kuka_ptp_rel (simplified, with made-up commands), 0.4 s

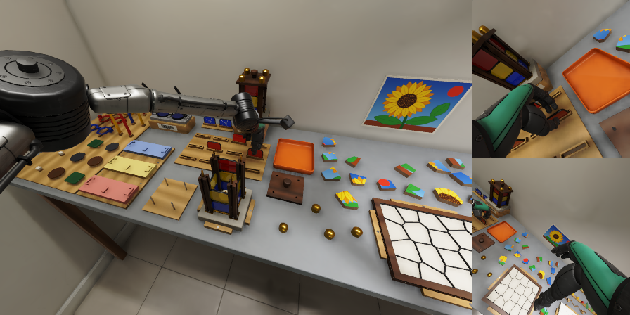R joints 127 80 -66 109 -87 105 -151, 408 -364 418, 1 0 -100, 100 -1 1, 96, tips 15 -12 123, 21 106 124, 4 106 125, -13 107 122, -28 104 102. L joints 109 19 -117 77 69 -47 65, 650 31 50, 0 1 -100, -99 15 0, 15, tips 15 -32 125, 24 -62 125, 6 -62 125, -10 -40 66, -21 -39 59. Torso joints 207. Base. Head 9 33. Camera 162 13 460, 72 13 -68, 15 -99 -3

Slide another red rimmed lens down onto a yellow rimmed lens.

L: PTP_REL {A1 -0.46, A2 -0.05, A3 -0.07, A4 -0.25, A5 -0.39, A6 0.27, A7 0.14}
L: GRIP(0.0)
L: SET_thumb({thumb_x 0.1, thumb_y -6.2, thumb_z 0.1})
L: SET_index({index_x 0.0, index_y 7.4, index_z 0.1})
L: SET_middle({middle_x 0.0, middle_y 6.5, middle_z 0.1})
